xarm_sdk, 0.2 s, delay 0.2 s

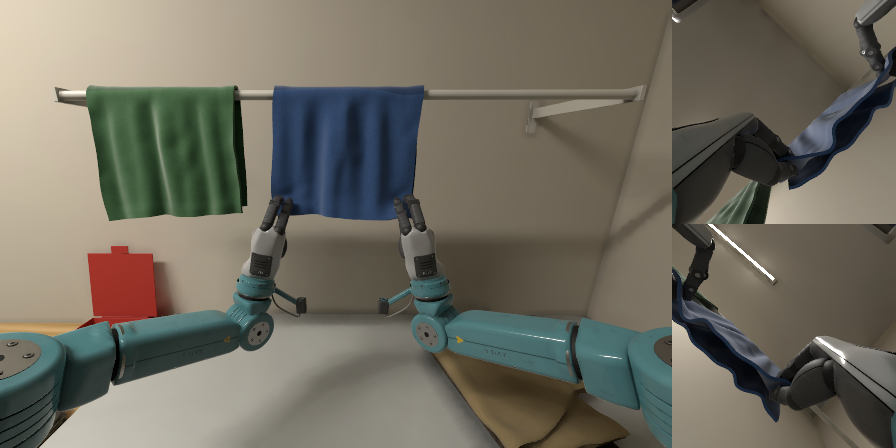R 679 -119 1250, 77 12 63, -64 16 75, 0, tips 15 36 125, 21 50 125, 3 50 126. L 680 95 1251, 76 -14 63, 65 15 -75, 0, tips 15 -37 125, 22 -48 125, 5 -47 126. Base. Head 0 15. Camera 190 0 1346, 97 0 -26, 0 -100 0
right.set_servo_cartesian([678.7, -119.4, 1250.4, 50.1, 11.9, 89.4])
right.set_gripper_position(0)
right.move_thumb(15.0, 35.7, 125.2)
right.move_index(20.6, 49.9, 125.5)
right.move_middle(3.2, 50.3, 126.2)
left.set_servo_cartesian([680.0, 95.0, 1250.6, -49.9, 12.0, -90.8])
left.set_gripper_position(0)
left.move_thumb(14.5, -37.4, 124.8)
left.move_index(21.8, -48.0, 124.9)
left.move_middle(5.0, -47.3, 126.0)
base.move(0.0, 0.0, 0.0)
head.move(0.0, 15.1)

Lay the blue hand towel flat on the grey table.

right.set_servo_cartesian([676.6, -119.4, 1251.6, 50.0, 11.9, 89.4])
right.move_thumb(20.1, 73.3, 106.3)
right.move_index(18.6, 25.3, 112.9)
right.move_middle(5.3, 36.4, 118.2)
left.set_servo_cartesian([677.9, 94.9, 1251.8, -49.8, 12.0, -90.8])
left.move_thumb(19.4, -73.2, 106.4)
left.move_index(17.7, -25.1, 112.4)
left.move_middle(4.9, -34.4, 118.5)
base.move(-70.7, 1.2, -0.3)
